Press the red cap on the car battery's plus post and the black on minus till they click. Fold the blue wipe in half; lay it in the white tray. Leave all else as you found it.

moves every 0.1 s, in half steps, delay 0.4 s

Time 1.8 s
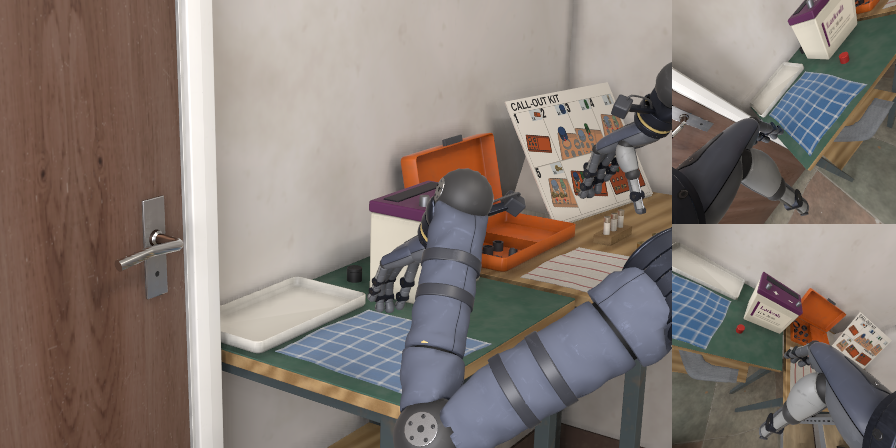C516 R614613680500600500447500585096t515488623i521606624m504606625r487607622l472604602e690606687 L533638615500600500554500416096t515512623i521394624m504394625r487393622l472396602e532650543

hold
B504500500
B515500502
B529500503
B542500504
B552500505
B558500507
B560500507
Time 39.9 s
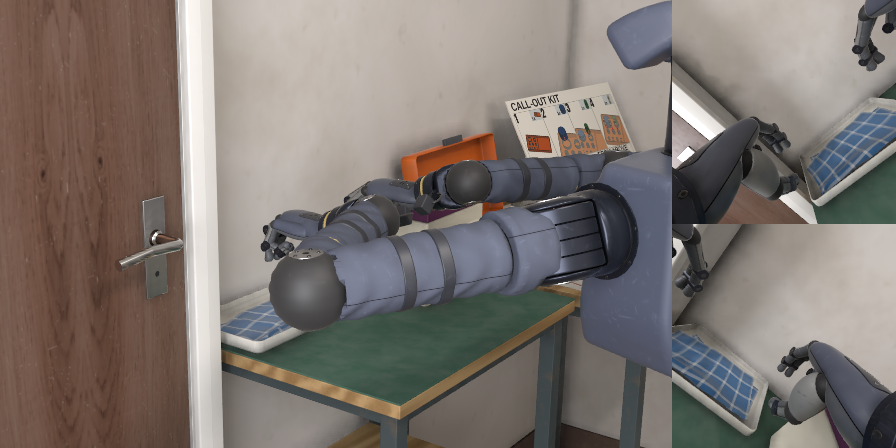C516 R516633707457585532425447541040t515519624i524574625m507574625r490540566l478539560e626613720 L484634663458585532560552439040t515480624i524426625m506426625r490460566l479461560e496608555

R500500500
Li500499500
Lt515493501i501489500m500495502r500500501
Lt540475494i502468496m500479503r500502514l501502505
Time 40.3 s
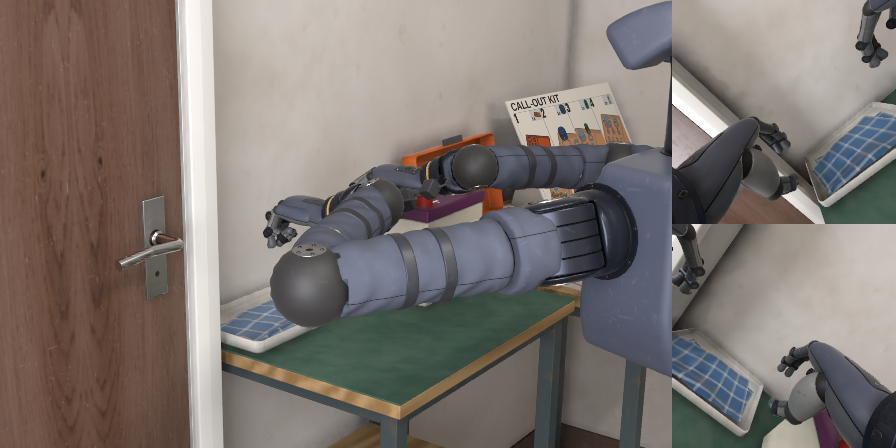C516 R517629707458585532425448541040t515519624i524574625m507574625r490540566l478539560e627610721 L485630662458585531560552439040t515480624i524426625m506426625r490460566l479461560e496606554

Lt551454478i502450486m499445495r496476546l497493528
Lt536440462i502447474m498433479r493425547l487458544
L500500500t501439455i500469481m498449475r493396511l477425524
Lt486460470i500487490l483429498
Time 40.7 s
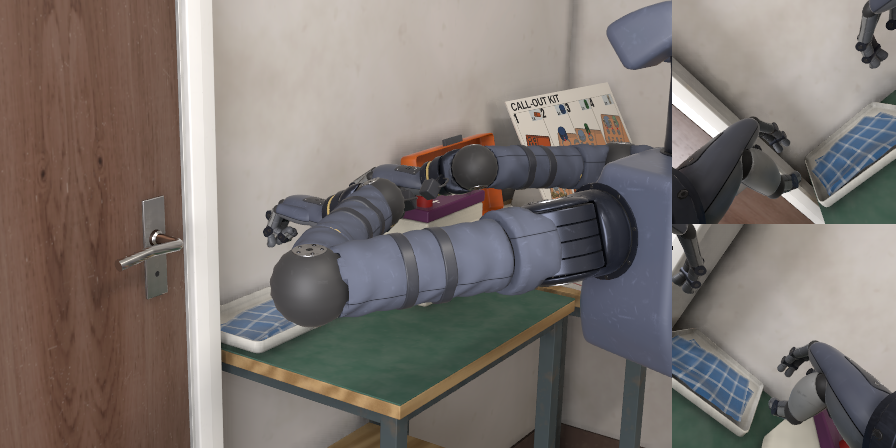C516 R517629707458585532425448541040t515519624i524574625m507574625r490540566l478539560e627610721 L485630662458585532560552439041t524477625i524419626m506422626r490460567l479461560e496606554

Lt490484488i500494494m500496496r500476487l496458482
Lt497499501i497507506m500509508r500499499l501490493
Lt498515510i491537524m499547521r501521513l502503502
Lt488528513i491567525m500590502r504569510l507539515
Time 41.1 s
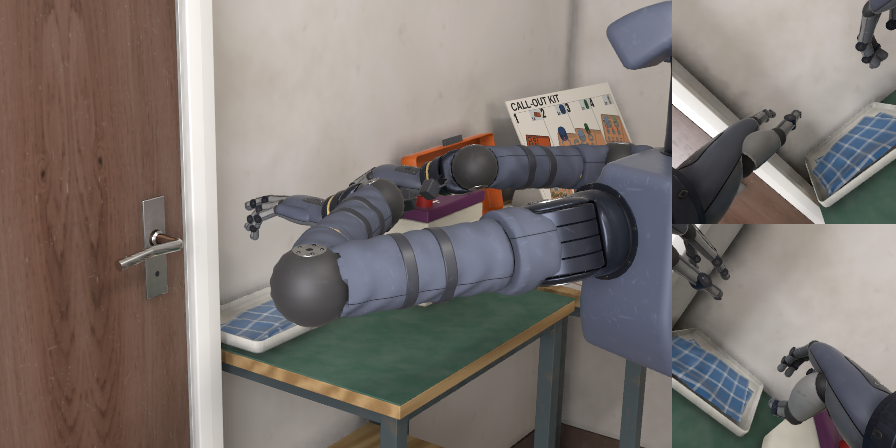C516 R517629707458585532425448541040t515519624i524574625m507574625r490540566l478539560e627610721 L485630662458585532560552439035t567407582i526362603m505351607r483372612l460404603e496606554

Lt476541506i496575512m502590463r506593476l515572496
Lt468543494i499550501m502553454r506569450l515568467
Lt477530494i501527496r502526455l504537458
Li500509498m500503492r501503481l505507475
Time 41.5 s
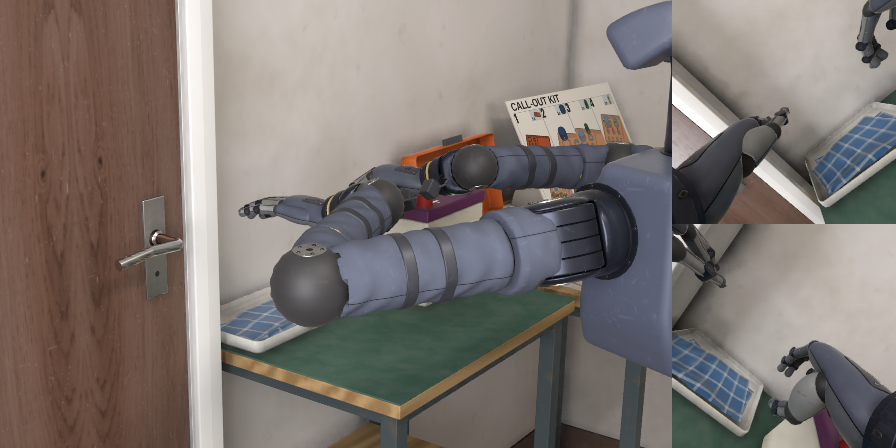C516 R517629707458585532425448541040t515519624i524574625m507574625r490540566l478539560e627610721 L485630662458585532560552439008t557407584i520385620m504382624r484375613l460386594e496606554

Lt496503498i500505498m500501494r500500494l503500492
L500502503t498502499l501500497
L495508515499502501500t499501499
L491516531497504500500t499500499
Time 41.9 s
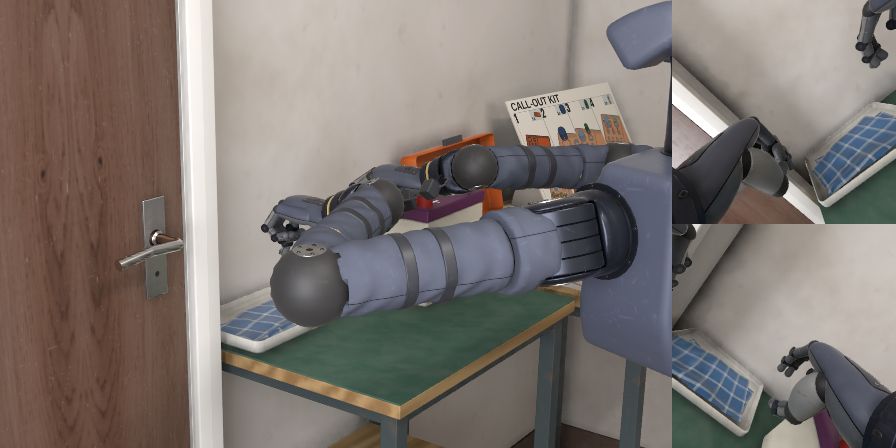C516 R517629707458585532425448541040t515519624i524574625m507574625r490540566l478539560e627610721 L485630662458585532560552439000t525453583i517449626m506456580r490460570l476461565e496606554

L483528552494506497500t499499499
L479540570492508497500t499499499i500498501
L477546580492508497500e484524573
L475548584493508498500e487518576
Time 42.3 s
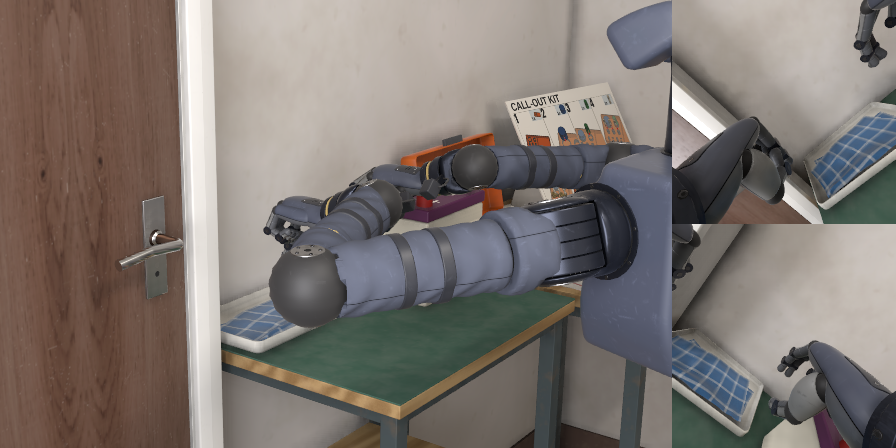C516 R517629707458585532425448541040t515519624i524574625m507574625r490540566l478539560e627610721 L484631664458585531559552438000t522457582i517454624m506457575r490460566l477461560e496607555

L475546587493510498500e491520578
L475546587492510497500
L475548581493508496500
L476550573494508497500
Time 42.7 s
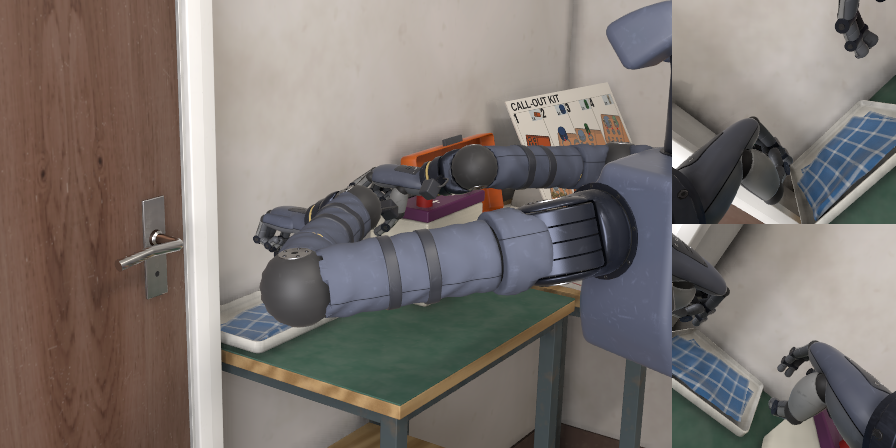C516 R517629707458585532425448541040t515519624i524574625m507574625r490540566l478539560e627610721 L479640679462588528557546432000t521456581i518452624m506457575r490460566l477461560e492612568

L479546556497506500500
L482544536497504500500
L485544522
L485544517
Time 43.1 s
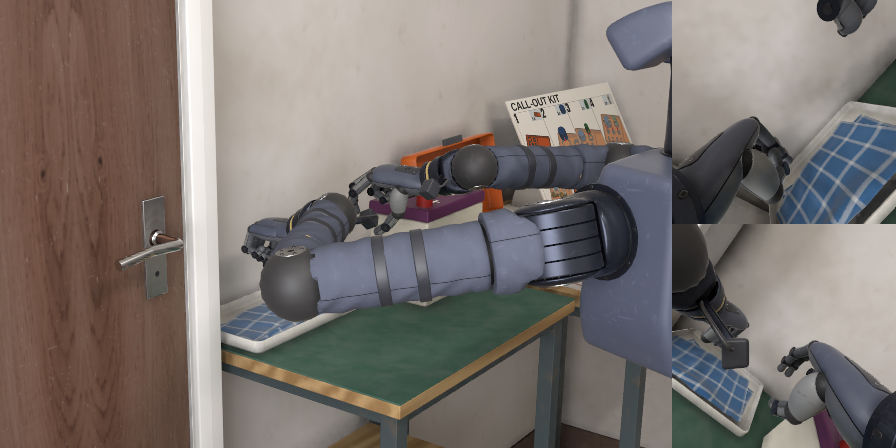C516 R517629707458585532425448541040t515519624i524574625m507574625r490540566l478539560e627610721 L474651697466591525554540426000t521456581i518452625m506457575r490460566l477461560e491616584

L487540512
L490532507e504510510
L496516504e501500504
hold
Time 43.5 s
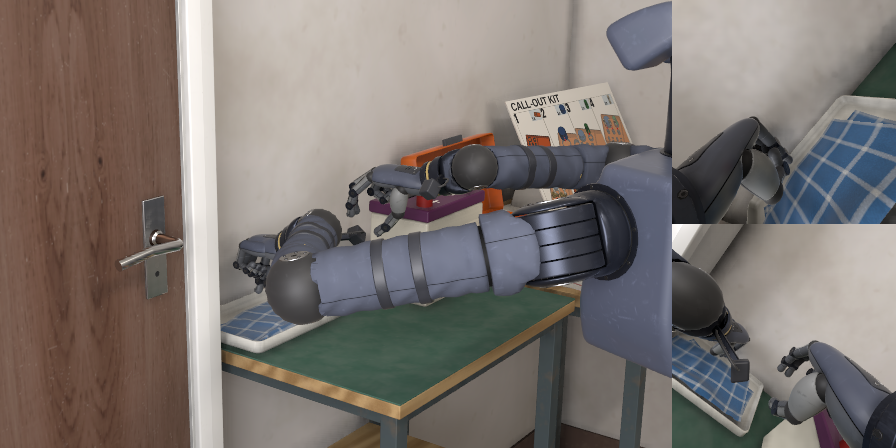C516 R517629707458585532425448541040t515519624i524574625m507574625r490540566l478539560e627610721 L470661705468591524552539424000t521456581i518452625m506457575r490460566l477461560e492621593

L501500499
hold
hold
L501506499
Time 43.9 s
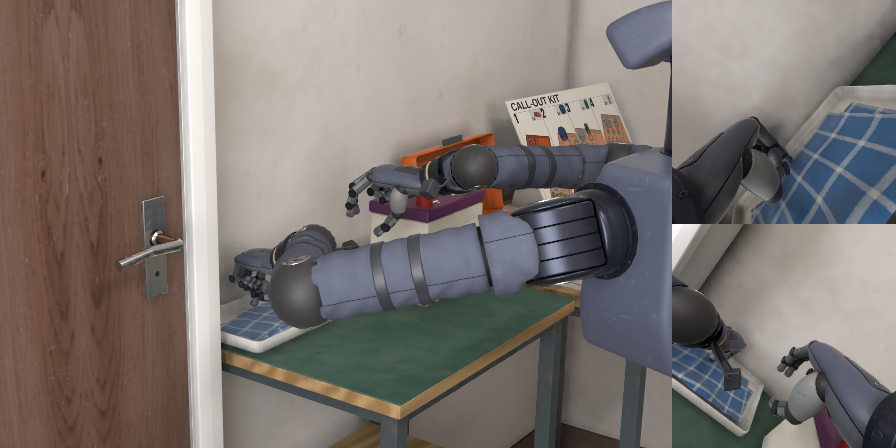C516 R517629707458585532425448541040t515519624i524574625m507574625r490540566l478539560e627610721 L468666706467591524552539424000t521456581i518452625m506457575r490460566l477461560e493623595

L503514497
L503512497
hold
hold
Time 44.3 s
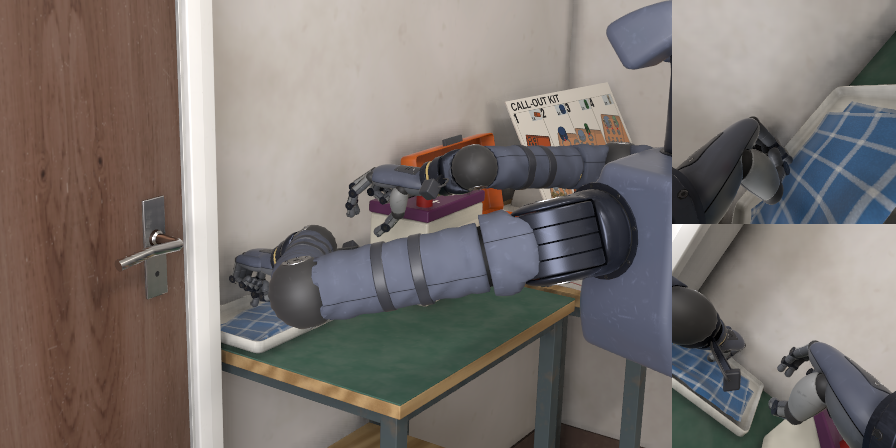C516 R517629707458585532425448541040t515519624i524574625m507574625r490540566l478539560e627610721 L469666706467591524552539424000t521456581i518452625m506457575r490460566l477461560e493623595

L500502500
L503504503
L506502506
L508502509i499501500
L510504510
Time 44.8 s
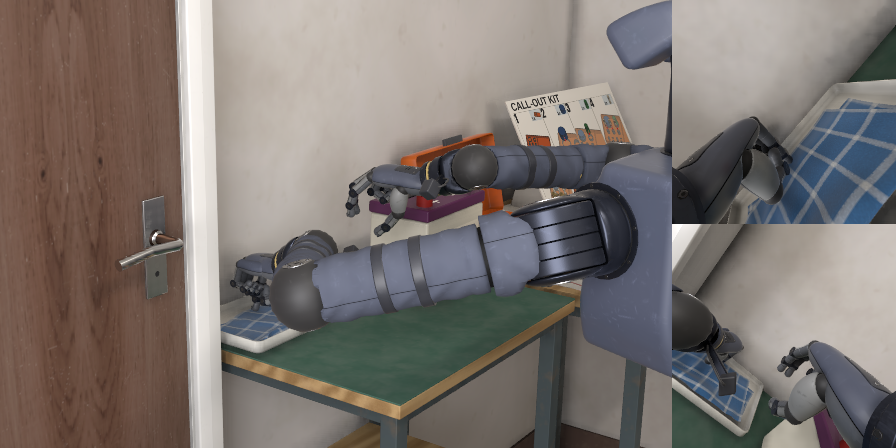C516 R517629707458585532425448541040t515519624i524574625m507574625r490540566l478539560e627610721 L469668706467591525552539424000t521456581i517452625m506457575r490460566l477461560e493624595

L510504510
L511504512
L511504512
L510504510
